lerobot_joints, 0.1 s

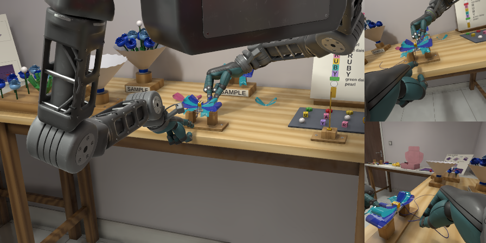R joints 29 36 -32 58 106 -66 -54, 551 -250 856, -24 51 -83, 71 67 21, 0, tips 14 42 125, 17 51 126, 7 44 68, -10 41 60. L joints 8 16 -50 93 26 -41 15, 390 -76 786, -14 -32 -94, -82 57 -8, 0, tips 30 -82 89, 28 -147 93, 5 -41 64, -10 -38 59. Torso joints 448. Base. Camera -772 504 1348, 84 -41 -34, -46 -89 -6
{"right_j1.pos": 29.3, "right_j2.pos": 35.7, "right_j3.pos": -31.7, "right_j4.pos": 58.1, "right_j5.pos": 106.1, "right_j6.pos": -65.9, "right_j7.pos": -54.0, "right_grip.pos": 0, "right_thumb_x.pos": 14.4, "right_thumb_y.pos": 41.6, "right_thumb_z.pos": 125.5, "right_index_x.pos": 16.6, "right_index_y.pos": 51.2, "right_index_z.pos": 125.6, "right_middle_x.pos": 6.6, "right_middle_y.pos": 44.0, "right_middle_z.pos": 67.9, "right_ring_x.pos": -9.9, "right_ring_y.pos": 41.0, "right_ring_z.pos": 60.4, "left_j1.pos": 7.8, "left_j2.pos": 15.9, "left_j3.pos": -49.8, "left_j4.pos": 93.2, "left_j5.pos": 26.1, "left_j6.pos": -41.4, "left_j7.pos": 15.0, "left_grip.pos": 0, "left_thumb_x.pos": 30.3, "left_thumb_y.pos": -81.7, "left_thumb_z.pos": 89.2, "left_index_x.pos": 28.5, "left_index_y.pos": -146.6, "left_index_z.pos": 92.6, "left_middle_x.pos": 5.3, "left_middle_y.pos": -40.7, "left_middle_z.pos": 64.3, "left_ring_x.pos": -10.1, "left_ring_y.pos": -37.5, "left_ring_z.pos": 58.7, "t1.pos": 448.0, "forward.pos": 0.0, "left.pos": 0.0, "turn_left.pos": 0.0}

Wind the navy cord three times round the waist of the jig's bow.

{"right_j1.pos": 27.1, "right_j2.pos": 36.8, "right_j3.pos": -31.7, "right_j4.pos": 62.0, "right_j5.pos": 104.7, "right_j6.pos": -62.0, "right_j7.pos": -51.9, "right_grip.pos": 0, "right_thumb_x.pos": 15.6, "right_thumb_y.pos": 49.2, "right_thumb_z.pos": 123.4, "right_index_x.pos": 17.8, "right_index_y.pos": 45.2, "right_index_z.pos": 123.6, "right_middle_x.pos": 6.6, "right_middle_y.pos": 44.0, "right_middle_z.pos": 68.2, "right_ring_x.pos": -9.9, "right_ring_y.pos": 41.0, "right_ring_z.pos": 60.7, "left_j1.pos": 7.7, "left_j2.pos": 16.0, "left_j3.pos": -49.8, "left_j4.pos": 93.3, "left_j5.pos": 26.0, "left_j6.pos": -41.4, "left_j7.pos": 15.0, "left_grip.pos": 1, "left_thumb_x.pos": 30.3, "left_thumb_y.pos": -81.6, "left_thumb_z.pos": 89.3, "left_index_x.pos": 27.7, "left_index_y.pos": -145.6, "left_index_z.pos": 93.6, "left_middle_x.pos": 5.4, "left_middle_y.pos": -40.0, "left_middle_z.pos": 63.9, "left_ring_x.pos": -10.2, "left_ring_y.pos": -37.2, "left_ring_z.pos": 59.3, "t1.pos": 448.0, "forward.pos": 0.0, "left.pos": 0.1, "turn_left.pos": 0.0}
